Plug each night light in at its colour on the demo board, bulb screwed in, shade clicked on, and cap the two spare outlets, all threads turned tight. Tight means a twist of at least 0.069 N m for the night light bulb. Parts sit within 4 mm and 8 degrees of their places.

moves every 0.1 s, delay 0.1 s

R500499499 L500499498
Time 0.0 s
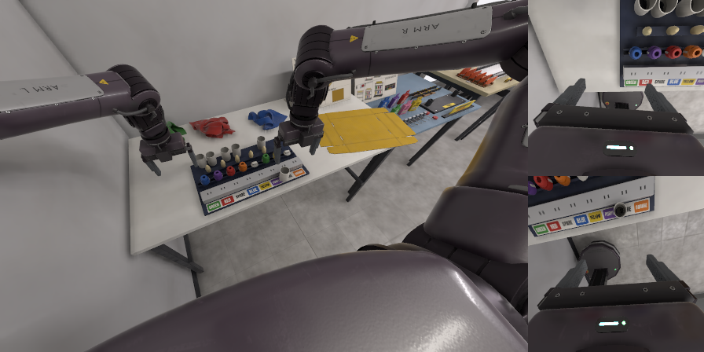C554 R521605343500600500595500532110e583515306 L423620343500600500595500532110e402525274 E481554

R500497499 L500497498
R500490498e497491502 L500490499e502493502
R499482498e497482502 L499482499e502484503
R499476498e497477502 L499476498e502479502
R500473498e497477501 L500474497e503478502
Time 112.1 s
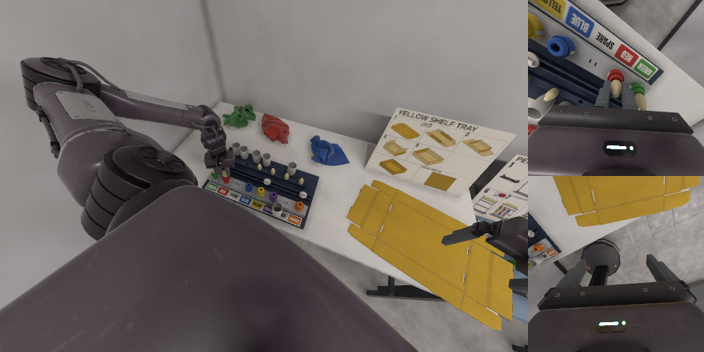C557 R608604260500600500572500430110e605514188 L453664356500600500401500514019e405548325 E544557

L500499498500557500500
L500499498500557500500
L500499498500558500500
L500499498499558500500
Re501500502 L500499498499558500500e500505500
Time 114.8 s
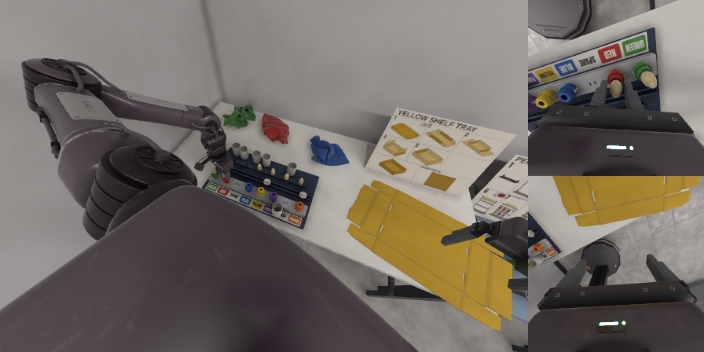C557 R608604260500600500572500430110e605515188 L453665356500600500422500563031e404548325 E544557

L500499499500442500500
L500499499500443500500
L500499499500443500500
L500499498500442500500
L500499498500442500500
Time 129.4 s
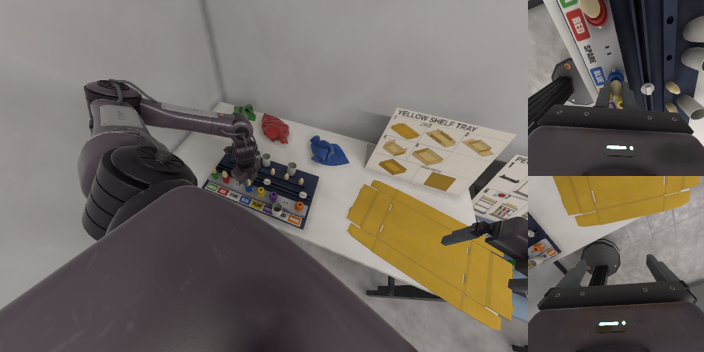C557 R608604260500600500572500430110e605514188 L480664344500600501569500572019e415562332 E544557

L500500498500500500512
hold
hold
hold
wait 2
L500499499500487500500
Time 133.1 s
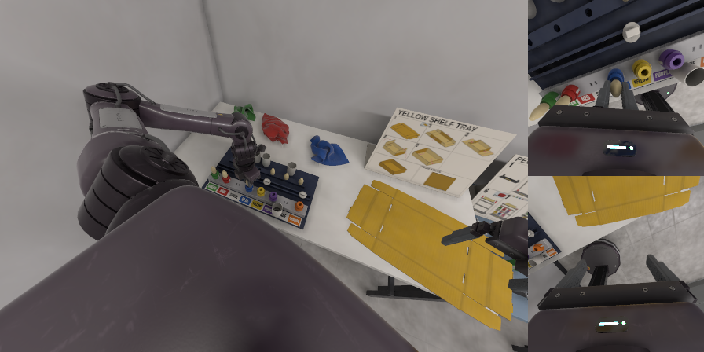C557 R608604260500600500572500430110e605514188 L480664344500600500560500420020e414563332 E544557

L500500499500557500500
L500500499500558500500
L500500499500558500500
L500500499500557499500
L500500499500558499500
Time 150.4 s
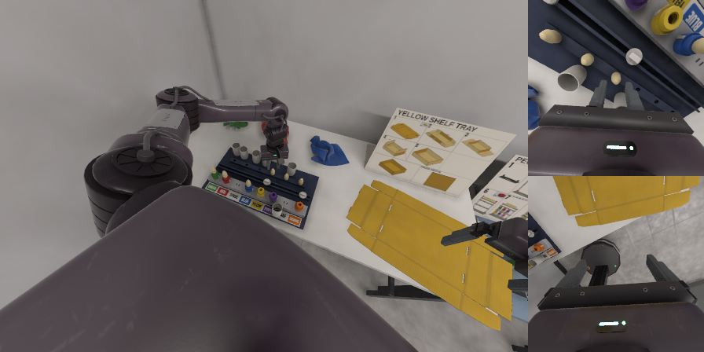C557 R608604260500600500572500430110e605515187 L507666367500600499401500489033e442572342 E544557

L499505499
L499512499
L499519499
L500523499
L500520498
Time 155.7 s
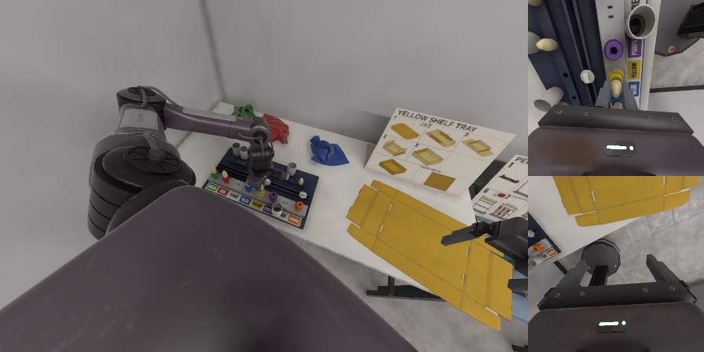C557 R608604260500600500572500430110e605515188 L493664339500600500436500423019e424568337 E544557

L500501499500558500500
L499501499500558500500
L499501499500559499500
L499501499500559499500
L500501499500558500500e504497503
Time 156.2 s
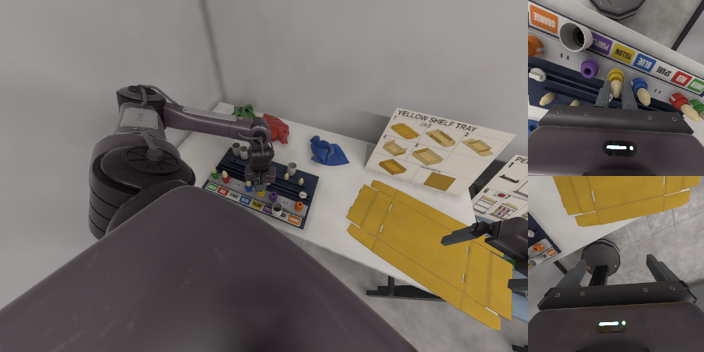C557 R608604260500600500572500430110e605515188 L493664339500600500406500534019e424567337 E544557

L500501499500558500500
L500501499500558500500
L500501499500558500500
L500501499500558500500
L500501499500558499500
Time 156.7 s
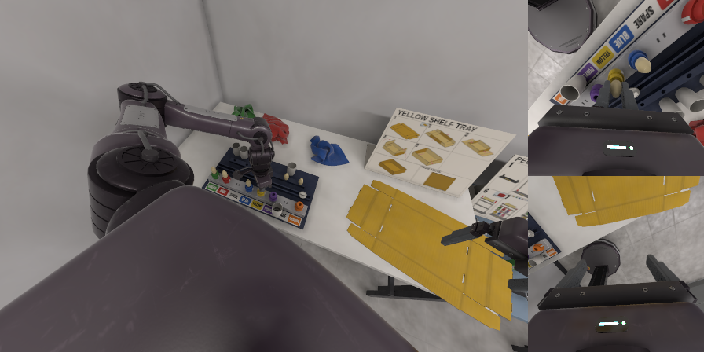C557 R608604260500600500572500430110e605515188 L493664339499600500477500597019e425566338 E544557

L500501499500558499500
L500501498500557500500
L500501498500551500500
L500501499500542500500e503498502
L500501499500525500500
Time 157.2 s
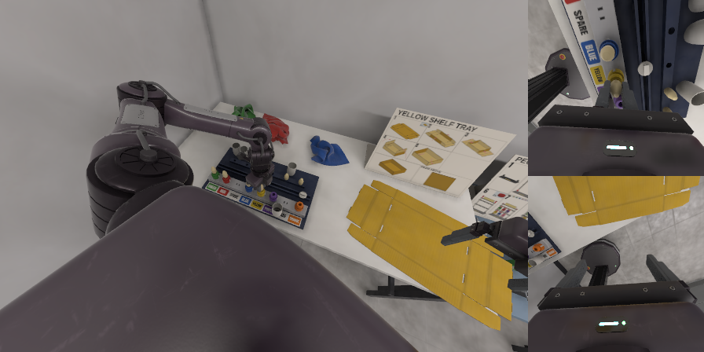C557 R608604260500600500572500430110e605515188 L493664339500600500571500570019e425565338 E544557

hold
hold
hold
L500499499
hold
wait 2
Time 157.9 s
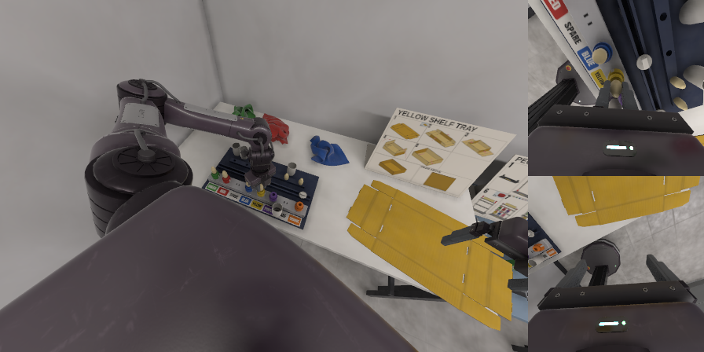C557 R608604260500600500572500430110e605515188 L493664338500600500580500560019e426565339 E544557

L500499499500500500512
hold
hold
hold
hold
L499500499
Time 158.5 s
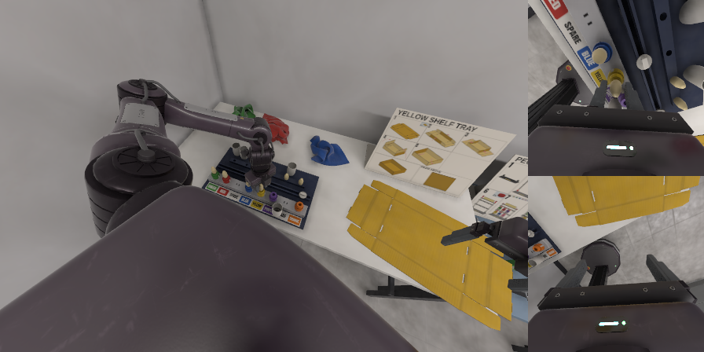C557 R608604260500600500572500430110e605515188 L493664338500600500580500560031e426565339 E544557

L499500499500491500500
L499499499500468500500
L500499499500450500500
L499500498500443500500
L500500499500442500500
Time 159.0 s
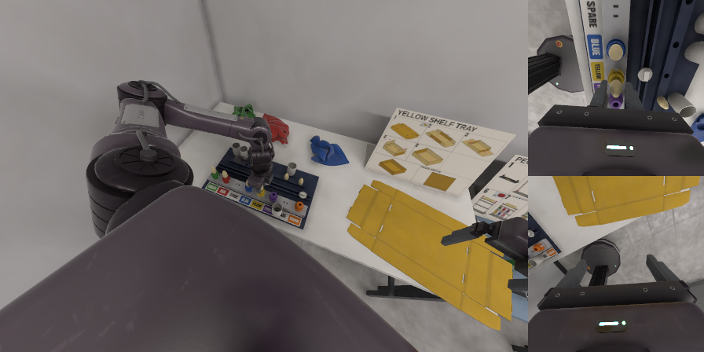C557 R608604260500600500572500430110e605515188 L493664338500600500538500592031e425565338 E544557

L499499499500442500500
L500499499501442500500
L500499499501442500500
L500500499500443500500
L499500499500443500500e502500501
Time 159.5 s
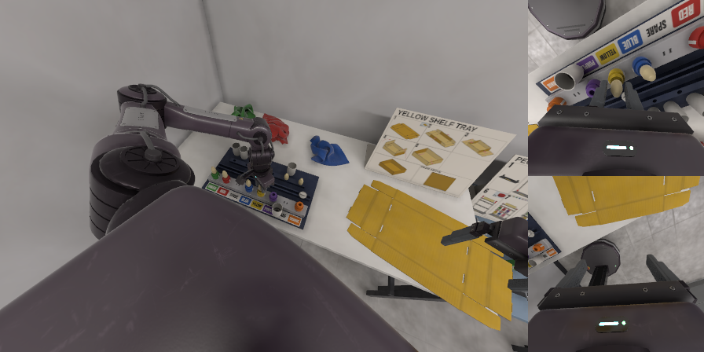C557 R608604260500600500572500430110e605515188 L493664338500600500434500575031e425567338 E544557

L499499499500442500500
L500499499500442500500
L499500499500443500500
L500499499501443500500
L499499499500442500500
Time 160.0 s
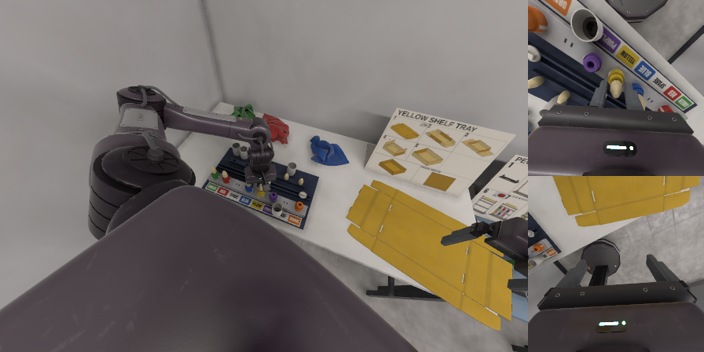C557 R608604260500600500572500430110e605515188 L493664338500600500403500475031e424568337 E544557

L500499499500442500500
L499499499500442500500
L500500499500442500500
L500500499500442500500e503502501
L500499499500443500500
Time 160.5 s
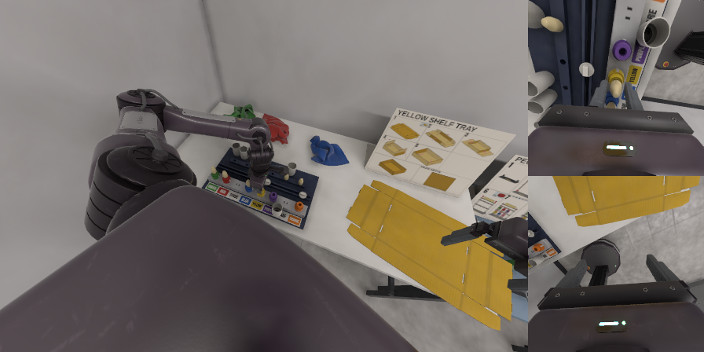C557 R608604260500600500572500430110e605515188 L493664338500600500480500402031e424569336 E544557

L500499499500446500500
L499499498500454500500
L499499499500466500469
L500499500500483500500
L500500499
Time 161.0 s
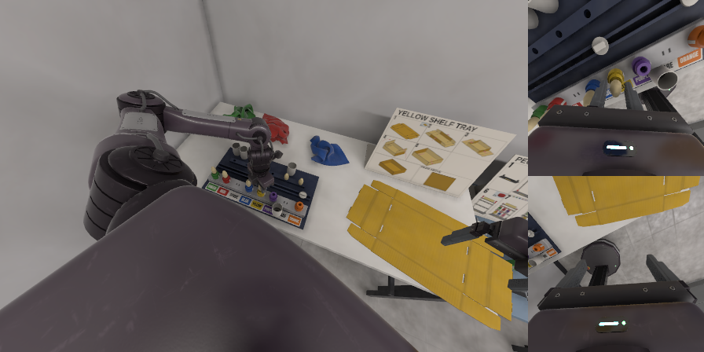C557 R608604260500600500572500430110e605515188 L493664339500600500560500420031e424570336 E544557

hold
hold
hold
hold
hold
L499499499500509500500
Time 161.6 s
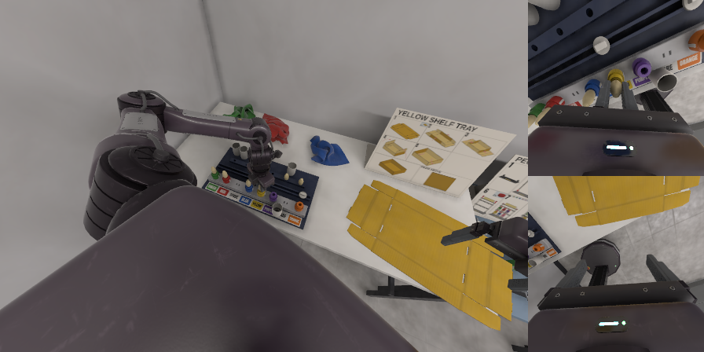C557 R608604260500600500572500430110e605514188 L493664338500600500560500420019e424570336 E544557

L499499499500532500500
L500499499500551500500
L500499499500557500500
L500499499500557500500e504497503
L500499499500557500500
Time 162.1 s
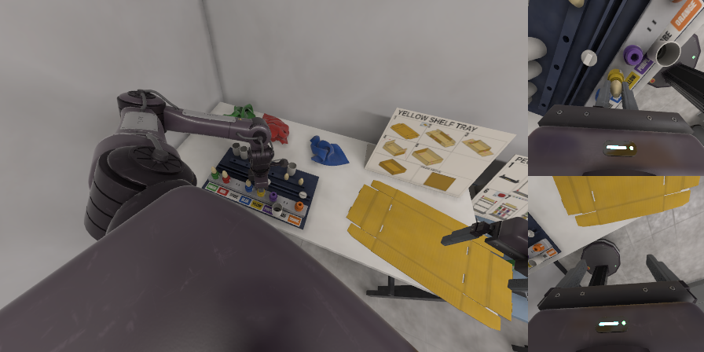C557 R608604260500600500572500430110e605515188 L493664338500600500498500400019e424569336 E544557

L500499499500558500500
L500499499500558500500
L500499499500558499500
L500499499500558499500
L500499499501558499500
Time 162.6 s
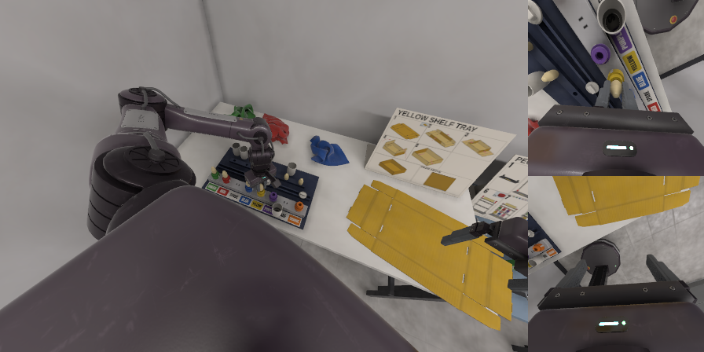C557 R608604260500600500572500430110e605515188 L493664338500600499410499457019e424568337 E544557

L500499499500558499500
L500499499500557500500e503496503
L500499499500557500500
L500499499500558499500
L500499499500558499500
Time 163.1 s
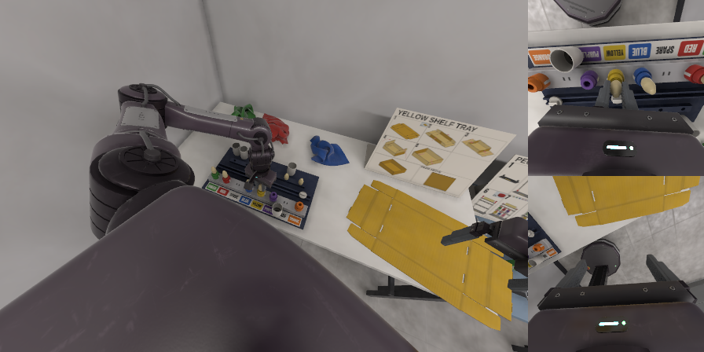C557 R608604260500600500572500430110e605515188 L493664338499600500421500562019e425567338 E544557

L500499498500558500500
L500499498500558500500
L500499499500558500500
L500499499500557500500
L500499498499554500500
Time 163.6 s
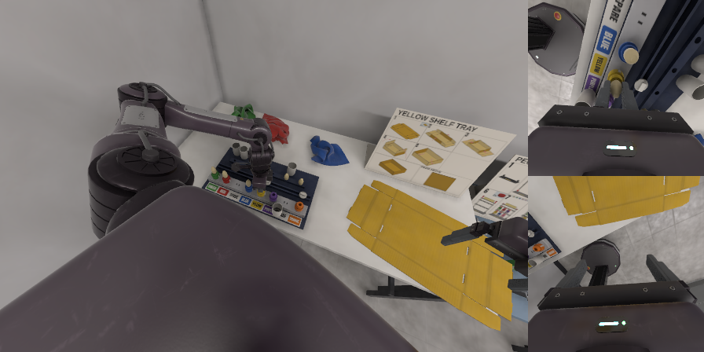C557 R608604260500600500572500430110e605515188 L493664338500600500520500598019e425566338 E544557

L500499498499546500500
L500499498500534500500e503495503
L500499498500517499500
hold
hold
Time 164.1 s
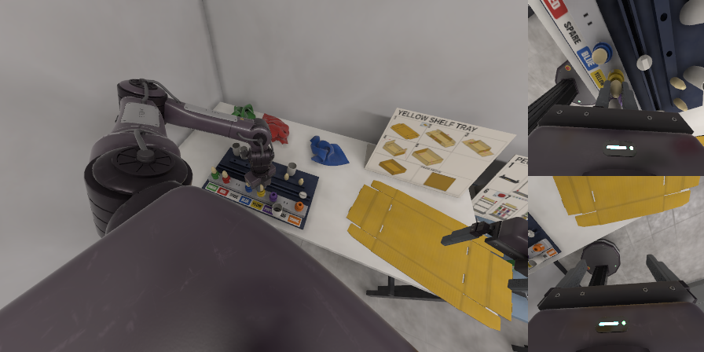C557 R608604260500600500572500430110e605515188 L493665338500600501581500559019e426564339 E544557

L500499498499500500512
hold
hold
hold
hold
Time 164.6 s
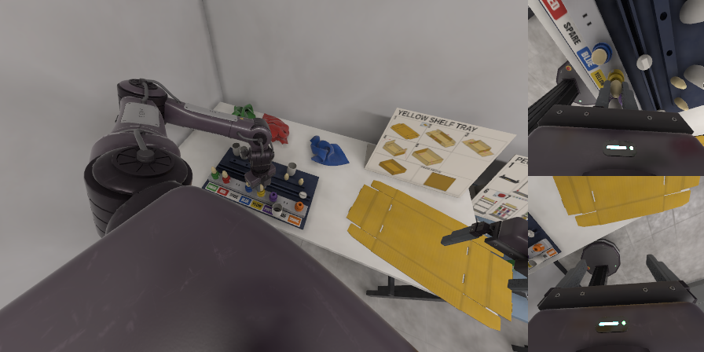C557 R608604260500600500572500430110e605515188 L493665338500600500581500559030e426564339 E544557

hold
L499500500500498500500
L499500500500480500500
L500499500501457500500
L500499499501445500500
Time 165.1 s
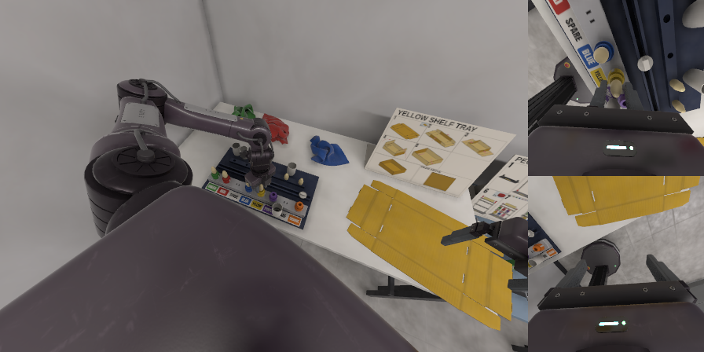C557 R608604260500600500572500430110e605515188 L493665338500600500566500575031e425565338 E544557

L500499498500443500500
L499499499500442500500
L499499499500442500500
L500499499500442500500
L499500499500442500500
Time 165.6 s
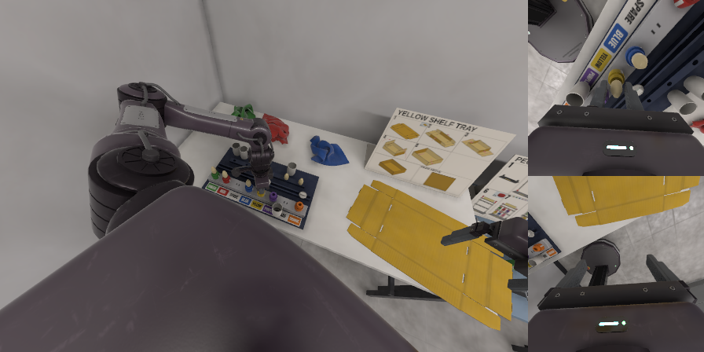C557 R608604260500600500572500430110e605515188 L493664338500600500463500593031e425567338 E544557

L500500499500442500500
L500499499500443500500
L500499499500443500500
L499499499500442500500e502502500
L499499500501442500500
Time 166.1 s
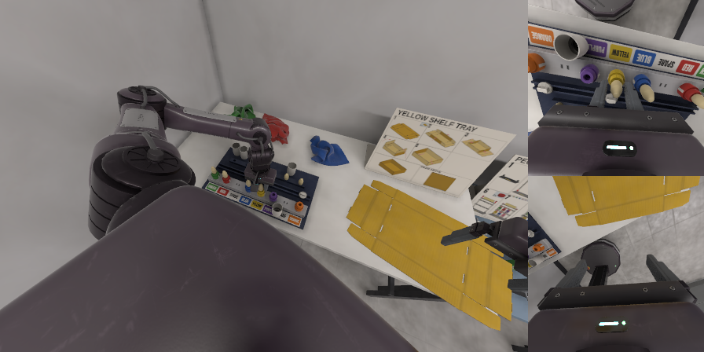C557 R608604260500600500572500430110e605515188 L493665338500600499402500519031e424568337 E544557

L500499500500443500500
L500500499500442500500
L499500498500442501500
L499499498500442500500e503501501
L500499499500442500500
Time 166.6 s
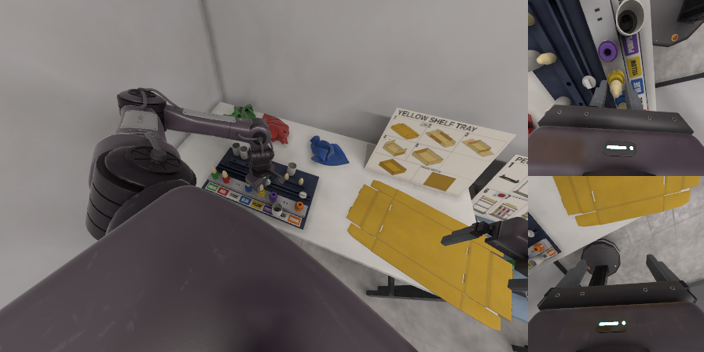C557 R608604260500600500572500430110e605515188 L493665338500600500449500414031e424569337 E544557

L500499499500443500500
L500500499500443500500
L500499499500450500500
L499499499500459500469
L500499499500475500500
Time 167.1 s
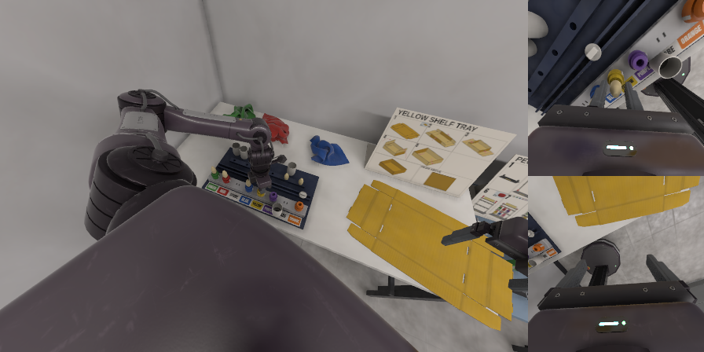C557 R608604260500600500572500430110e605514188 L493664338500600500540500408031e424570336 E544557

L500500499500491500500
hold
L499499499
hold
L499499499500502500500
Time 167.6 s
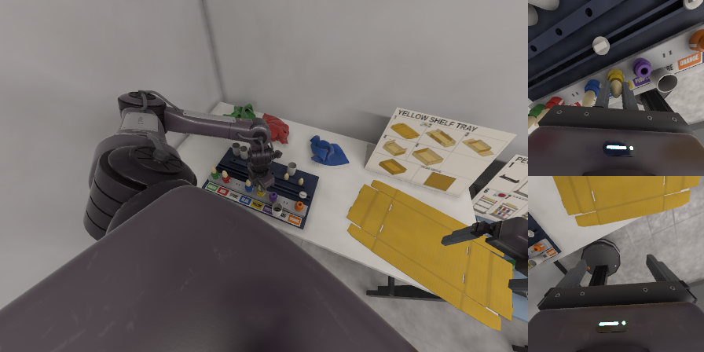C557 R608604260500600500572500430110e605514188 L493664338500600500559500419020e424570336 E544557

L499499499500520500500
L499499499500543500500
L499499499500555500500
L499499499500557500500e504496503
L500499499500558500500
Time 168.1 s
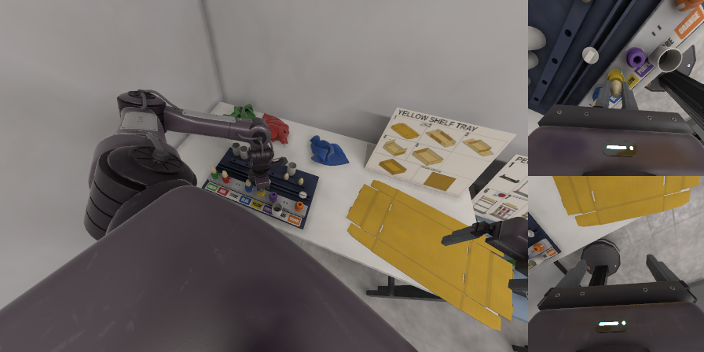C557 R608604260500600500572500430110e605514188 L493664338500600500498500400020e424569337 E544557

L500499499501558500500
L500499499501558500500
L500499499500558500500
L500499499500557500500
L500499499500557499500
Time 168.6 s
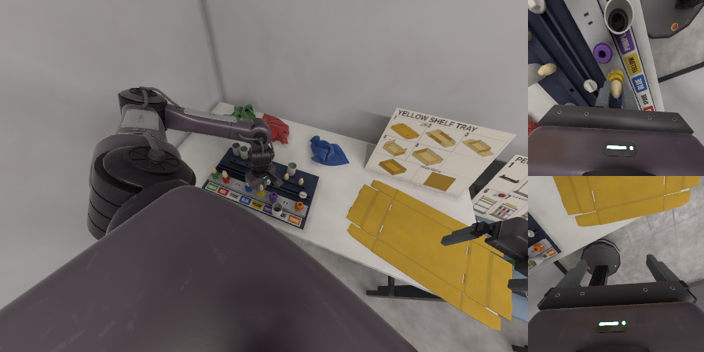C557 R608604260500600500572500430110e605514188 L493665338499600500410499457020e425568337 E544557

L500499499500558499500
L500499499500558499500
L500499499500558499500
L500499499500558500500e503496503
L500499499500558500500
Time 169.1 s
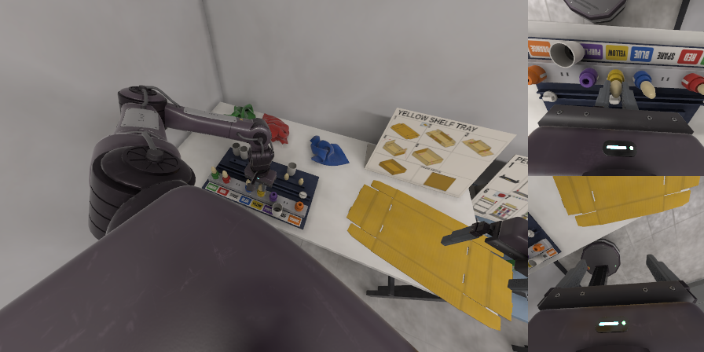C557 R608604260500600500572500430110e605515188 L493665338500600500415500553020e425568337 E544557

L500499499500558500500
L500499499500557499500
L500499498500557499500
L500499498500558500500
L500499498499557500500
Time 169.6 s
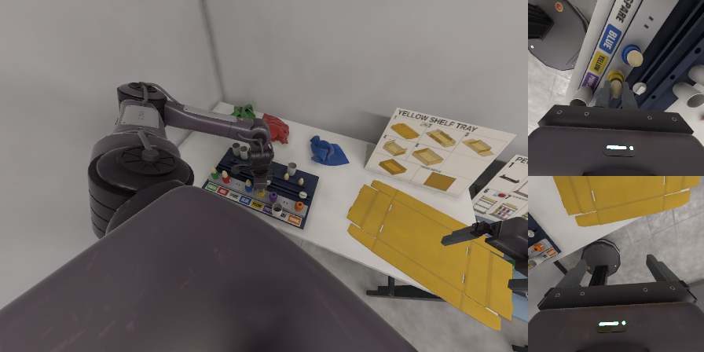C557 R608604260500600500572500430110e605514188 L493665338500600501520499598020e425566338 E544557

L500499498499551500500
L500499498500541500500
L500499498500525500500
hold
L500499498499502500500
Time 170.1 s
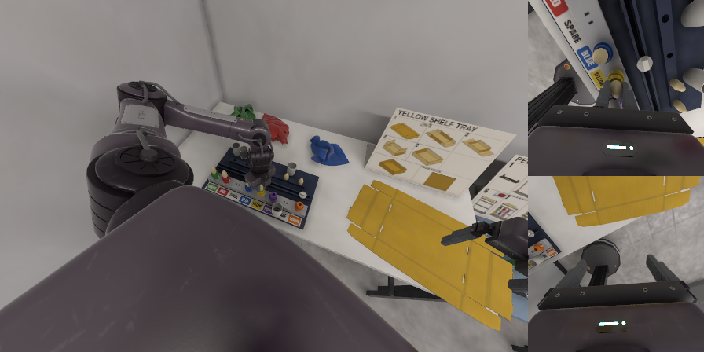C557 R608604260500600500572500430110e605514188 L493665338500600501581500559019e425565338 E544557

hold
hold
L500499498500500500512
hold
hold
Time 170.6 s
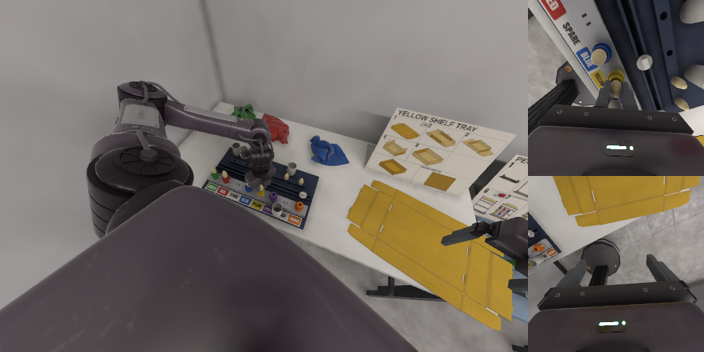C557 R608604260500600500572500430110e605514188 L493665338500600501581500559019e425565338 E544557

hold
hold
hold
L499499500500498500500
L499499500500480500500e502497502
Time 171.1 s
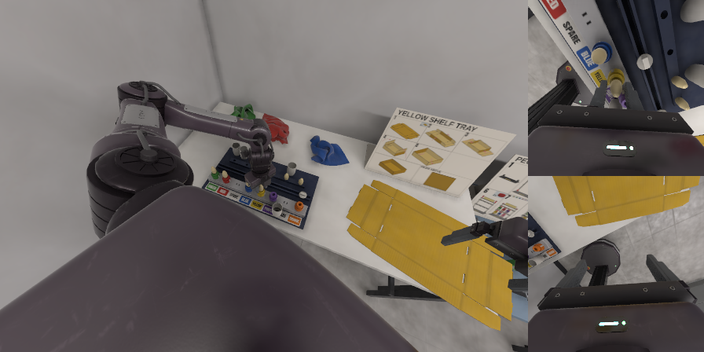C557 R608604260500600500572500430110e605514188 L493665338500600500581500559031e425565338 E544557

L499500499500457500500
L500499499500445500500
L500499499500442500500
L500499499500442500500
L499500499500442500500
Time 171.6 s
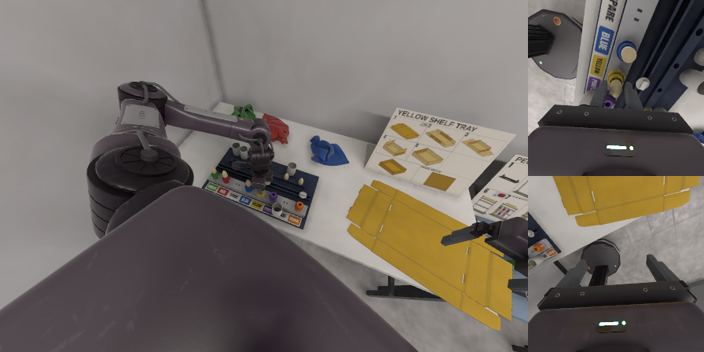C557 R608604260500600500572500430110e605515188 L493665338500600500506500600031e425566338 E544557

L499500499500442500500
L499499499500442500500
L500499499501443500500
L500499499500443500500
L500499499500443500500
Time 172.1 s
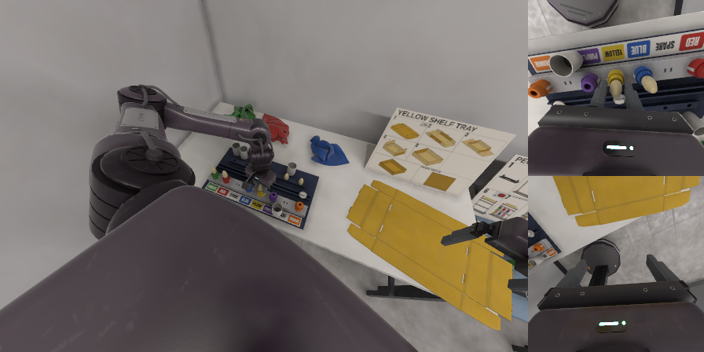C557 R608604260500600500572500430110e605514188 L493665338500600500414500550031e425567337 E544557

L499499499500442500500e503500501
L500500499500442500500
L500499500500442500500
L499499499500442500500
L499499499500443500500
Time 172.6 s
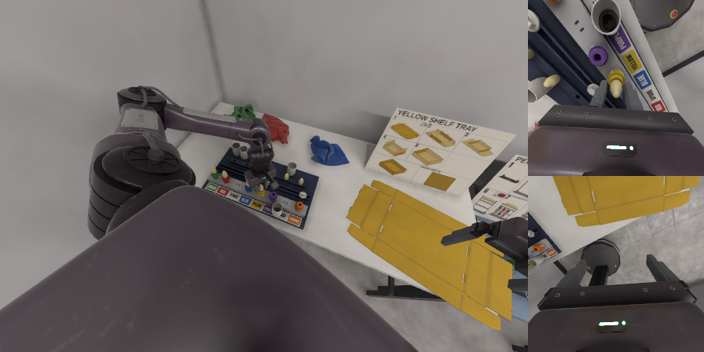C557 R608604260500600500572500430110e605515188 L493665338500600500423500436031e424568337 E544557

L500500498500443500500
L500500499500442500500
L499499499500442501500
L500499499500443500500
L500499499500450500500
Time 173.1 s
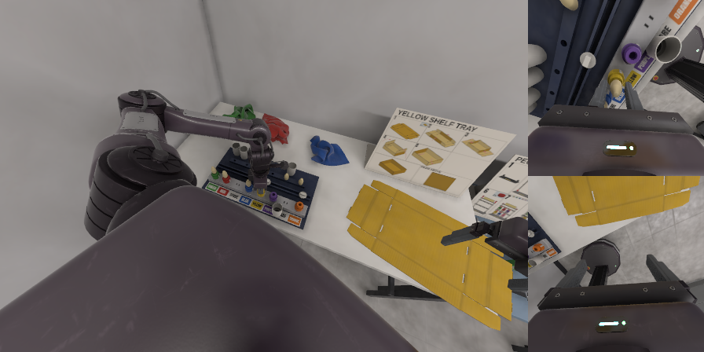C557 R608604260500600500572500430110e605515188 L493665338500600500523500403031e424570336 E544557

L499499499500460500468e502500501
L500499499500475500500
hold
hold
hold
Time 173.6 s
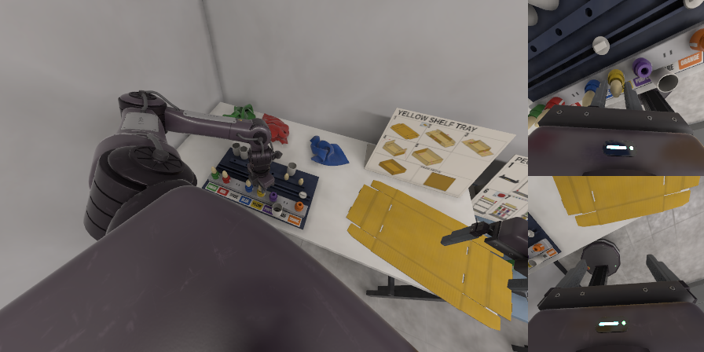C557 R608604260500600500572500430110e605515188 L493665338500600500559500419020e424570336 E544557

hold
L500500499500501500500
L500500499500520500500
L499500499500543500500
L499500499500555500500
L500500499500558500500
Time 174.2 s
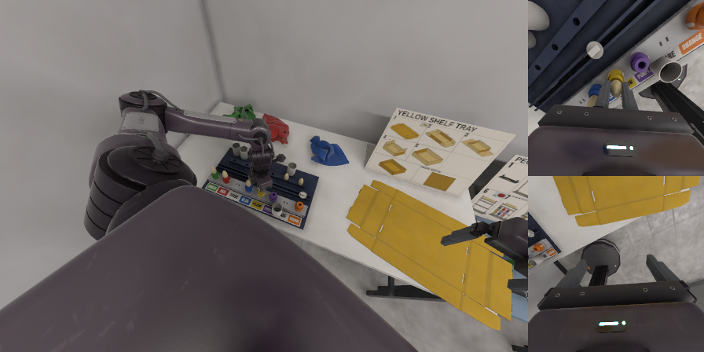C557 R608604260500600500572500430110e605515188 L493665339500600500519500402019e424570337 E544557

L500500499500558500500
L500500499500557500500
L500500499500557499500
L500500499500558499500e501496502
L500500499500558500500
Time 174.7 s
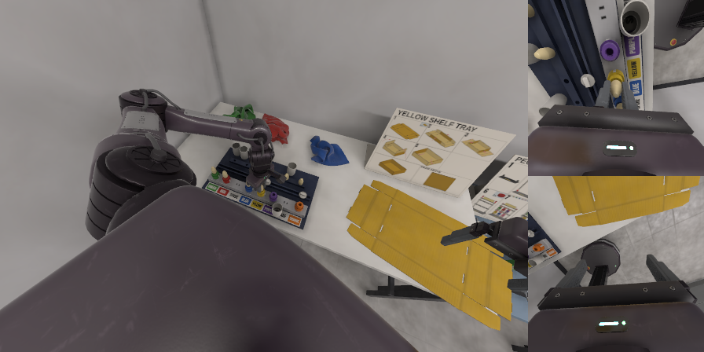C557 R608604260500600500572500430110e605515188 L493665339500600500428500430019e424569337 E544557

L500500499500558500500
L500500499500558499500
L500500499500558499500
L500500499500558500500
L500500499500558500500
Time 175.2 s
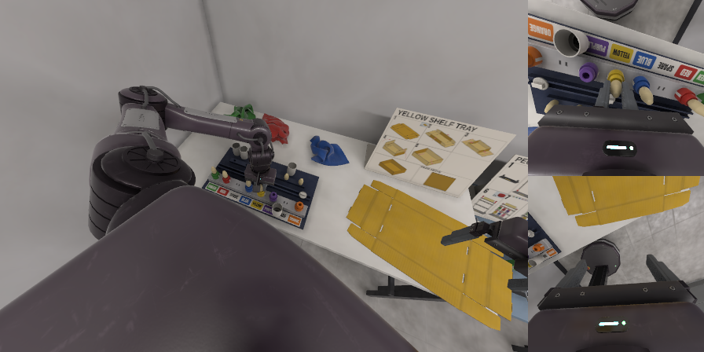C557 R608604260500600500572500430110e605515188 L493665338500600500406500533019e425568338 E544557

L500500499500558499500
L500500499500557499500e502496502
L500500499500557500500
L500500499500558500500
L500500499500558499500
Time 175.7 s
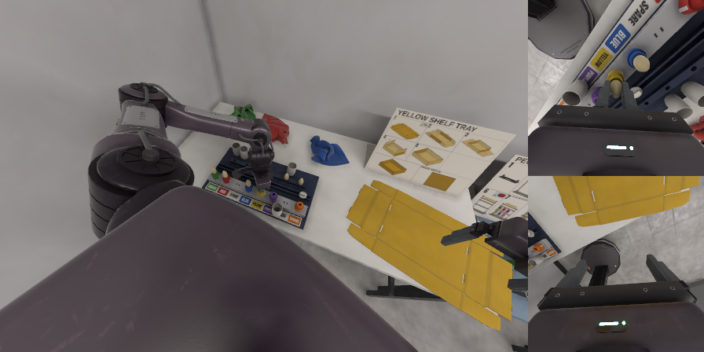C557 R608604260500600500572500430110e605515188 L493665339499600500499500600019e426566338 E544557

L500500499500557500500
L500500499500551500500
L500500499499542500500
L499500499500526500500
hold
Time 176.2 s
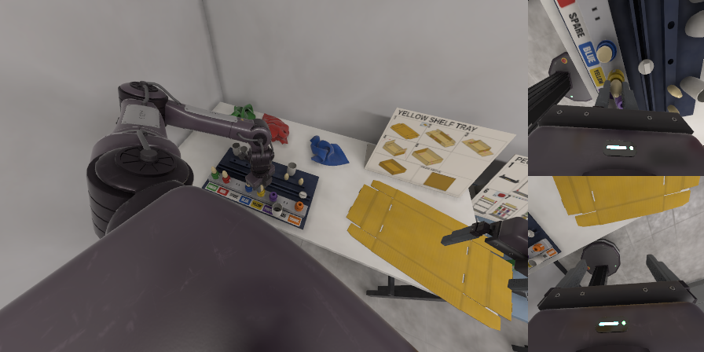C557 R608604260500600500572500430110e605515188 L493665339500600500575500566020e426566339 E544557

L499500499500503500500
hold
hold
L500499499500501500514
hold
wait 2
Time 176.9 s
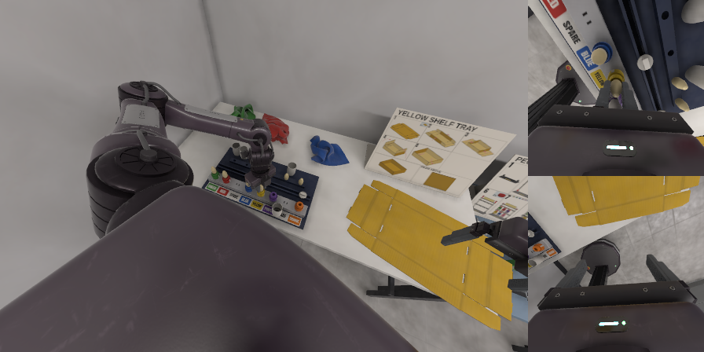C557 R608604260500600500572500430110e605514188 L493665338500600500580500559019e426565338 E544557

hold
hold
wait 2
L499495499500493500500
L499488499500484500500
L500479500501470500500
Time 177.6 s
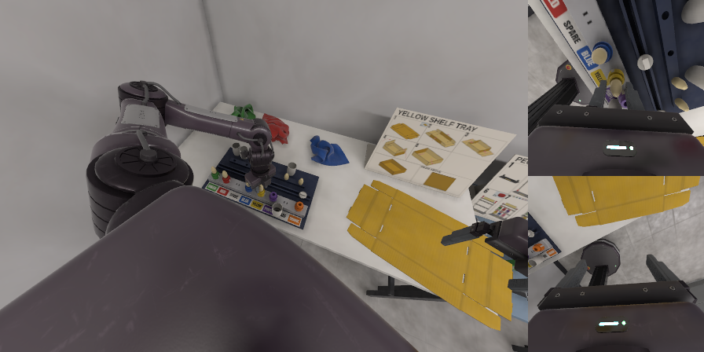C557 R608604260500600500572500430110e605514188 L493665338500600500578500562033e425565338 E544557

L502474501501457500500e501491502
L510476506500450500500e508495505
L519482513500448500500
L530490520499448500500e531502513
L538497526499447500500e543495517
